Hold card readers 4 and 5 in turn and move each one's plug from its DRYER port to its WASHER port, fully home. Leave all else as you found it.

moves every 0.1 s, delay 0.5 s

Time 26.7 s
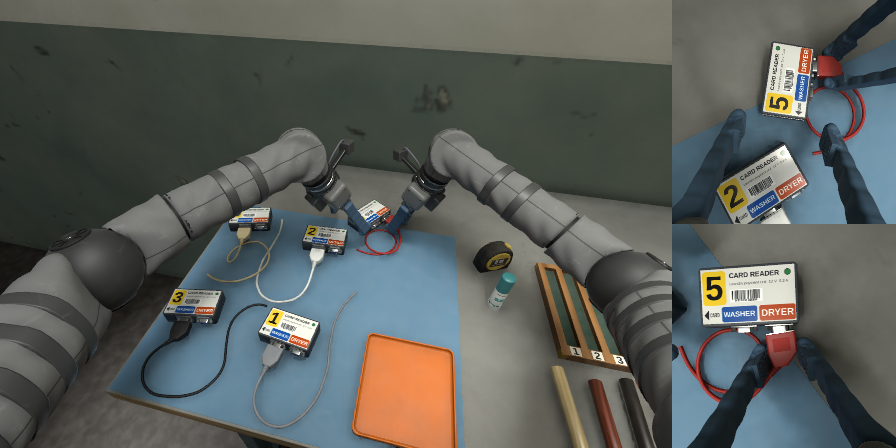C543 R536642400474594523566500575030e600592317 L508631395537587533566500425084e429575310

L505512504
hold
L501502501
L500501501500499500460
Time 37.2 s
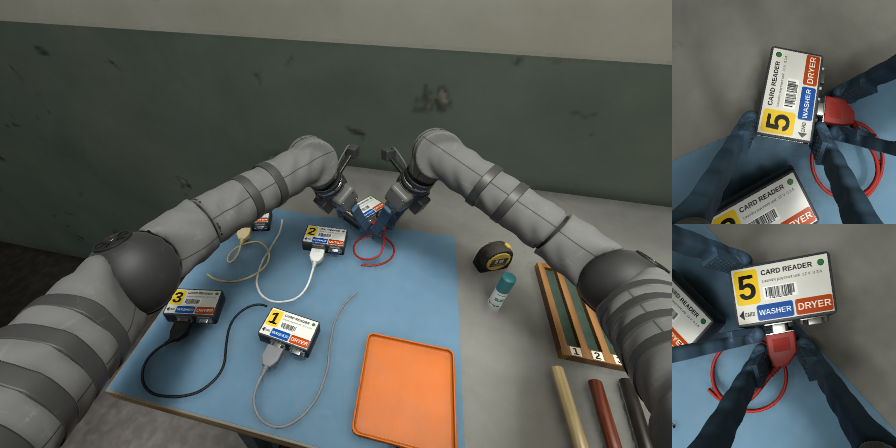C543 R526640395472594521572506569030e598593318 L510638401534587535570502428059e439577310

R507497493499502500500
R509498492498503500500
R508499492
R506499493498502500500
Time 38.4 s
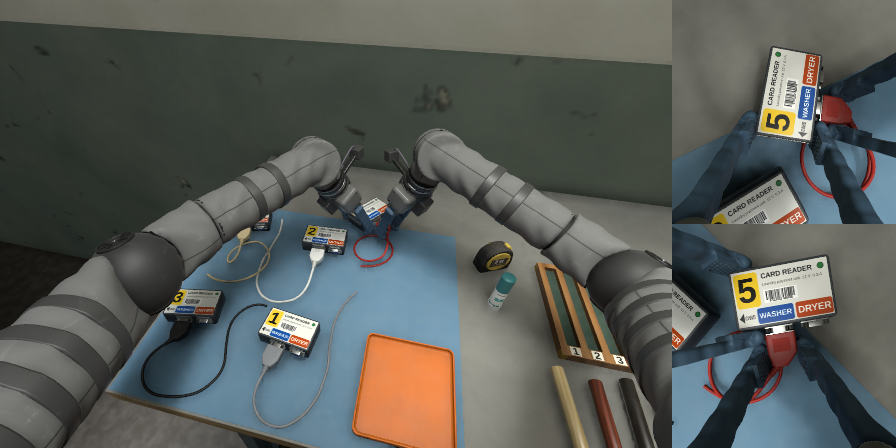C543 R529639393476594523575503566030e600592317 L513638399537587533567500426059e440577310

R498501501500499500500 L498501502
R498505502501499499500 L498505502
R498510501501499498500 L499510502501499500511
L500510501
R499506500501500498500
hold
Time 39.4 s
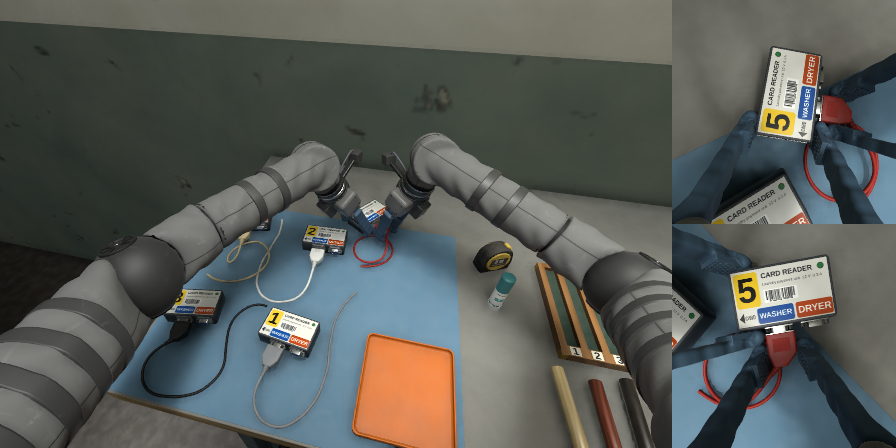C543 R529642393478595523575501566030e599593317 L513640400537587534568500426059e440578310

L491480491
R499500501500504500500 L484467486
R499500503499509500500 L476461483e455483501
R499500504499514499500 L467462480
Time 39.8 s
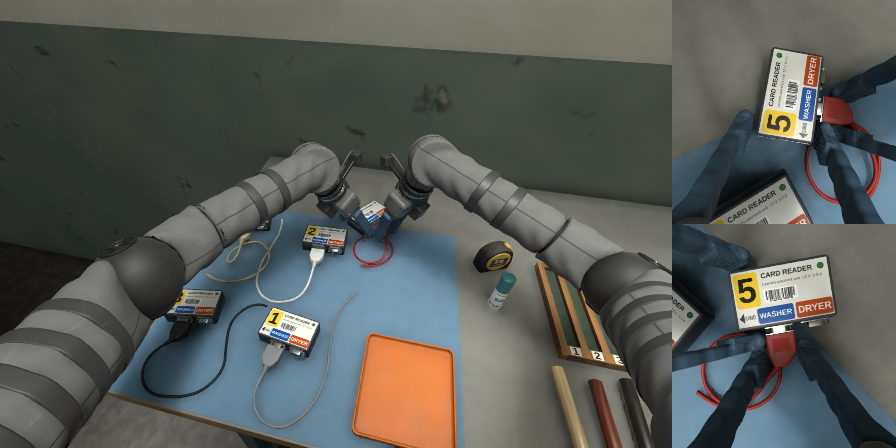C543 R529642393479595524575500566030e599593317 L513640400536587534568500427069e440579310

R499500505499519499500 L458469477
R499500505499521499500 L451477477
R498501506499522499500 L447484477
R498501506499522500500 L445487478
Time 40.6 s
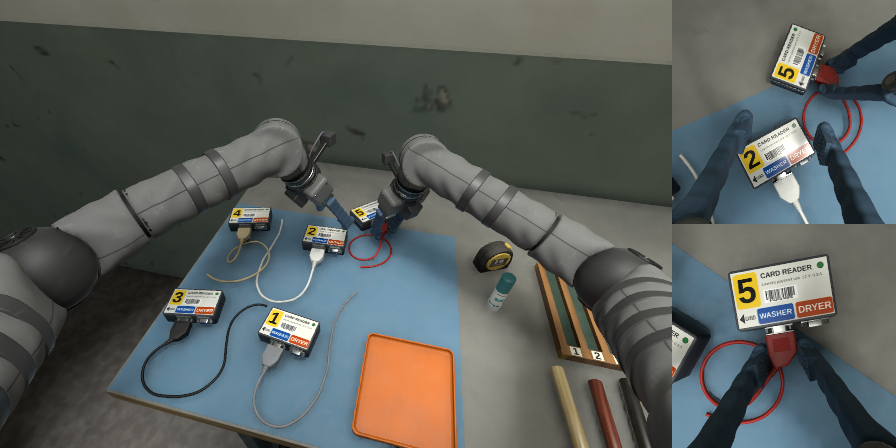C543 R528642395485595527588500548030e597593319 L496624390536586535568501427070e417573308

R499501506501522500500 L488497495
R498501505501519500500
R498501504502515500513 L498499500499500500500
hold
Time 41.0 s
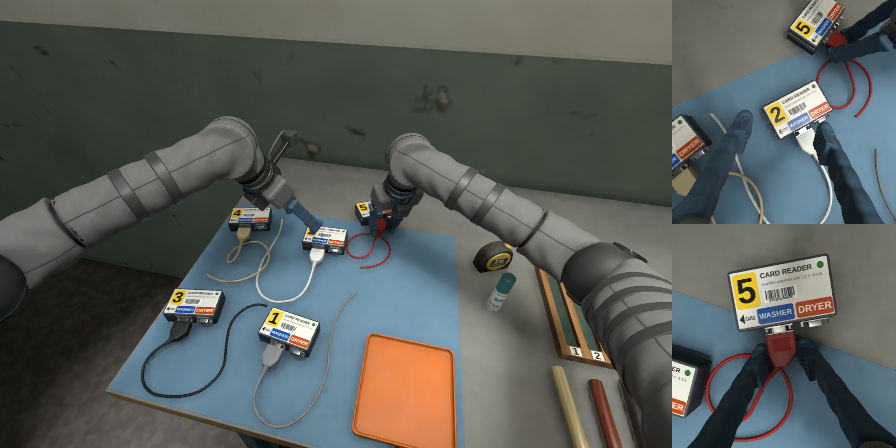C543 R527642397492595529597501524030e593592321 L480620383537586535568501427070e399572302

R499501502501505500500
R499501501
hold
hold
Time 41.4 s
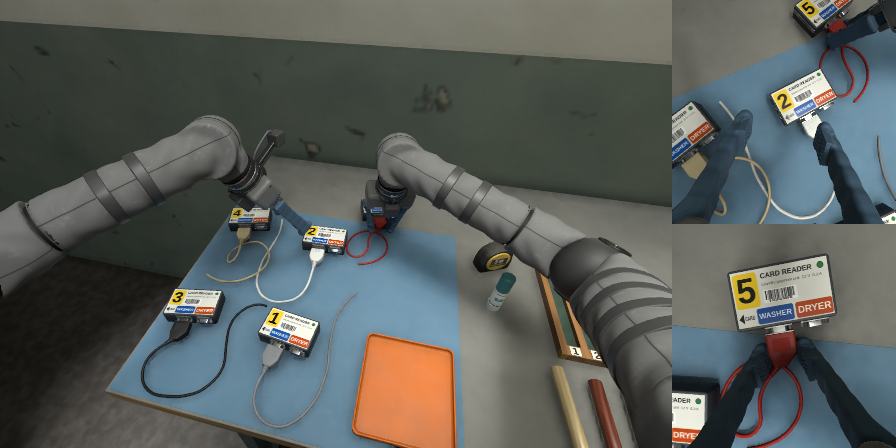C543 R526642398499595531600501501030e589592323 L476619381537587534568500427070e394572299

hold
R499492496
R499481493
R499467489
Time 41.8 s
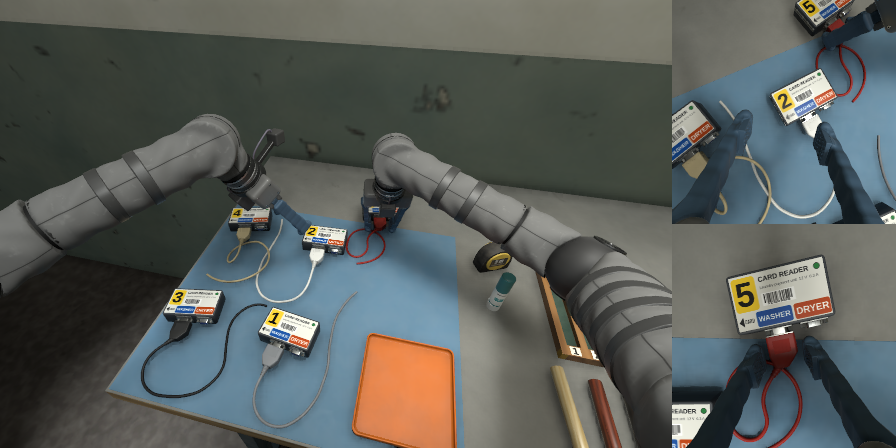C543 R526642399501595532600501494042e588592324 L476619381537587534568500427070e394571299

R499457486
R500451483
R500451483
R500457485e505479506
R500466488
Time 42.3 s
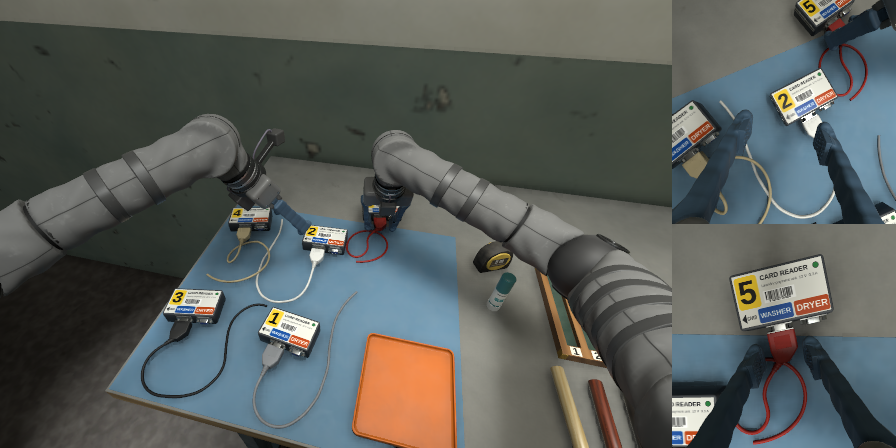C543 R526639398501595532600501494043e589591324 L476619381537587534568500427070e394571299

R499479492
R499489496
hold
hold
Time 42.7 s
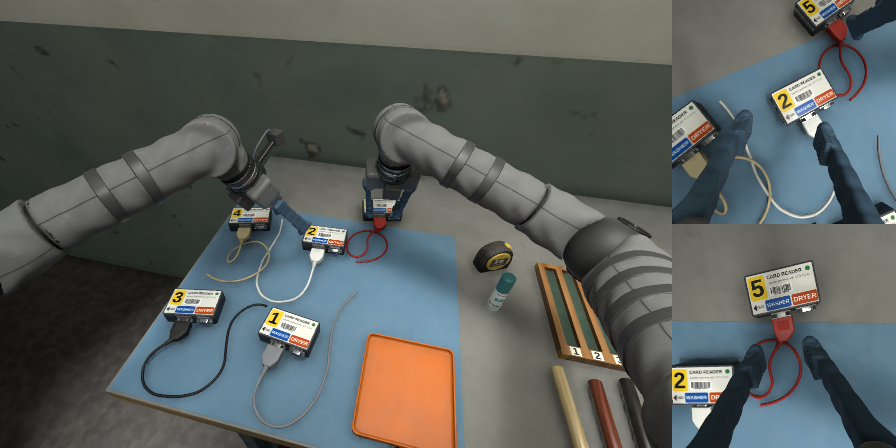C543 R526624393501594533600501494043e592584325 L476619381537587534568500426070e394571299

R500500500
hold
hold
hold
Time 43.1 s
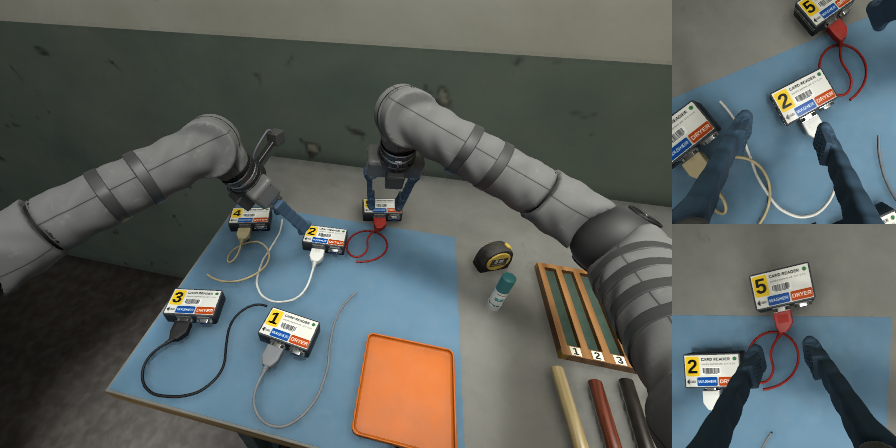C543 R526617390501594533600501495043e593580326 L476619381537587534568500427070e394571299

hold
hold
hold
hold
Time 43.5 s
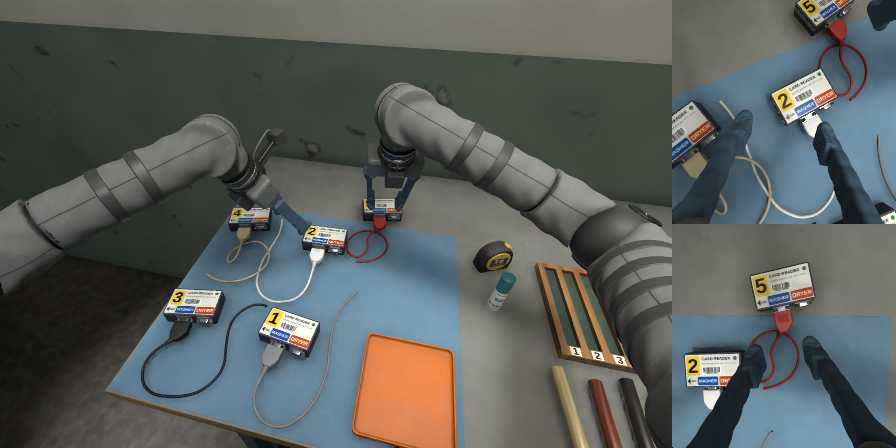C543 R526617390501595532600501495043e593580327 L476619381537587534568500427070e394571299

hold
hold
hold
hold
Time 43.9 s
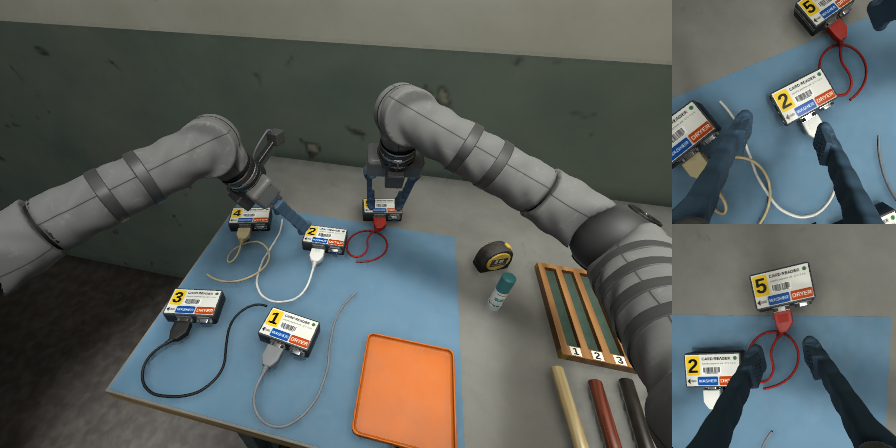C543 R526617390501595532600501495043e593580327 L476619381537587534568500427070e394571299

done
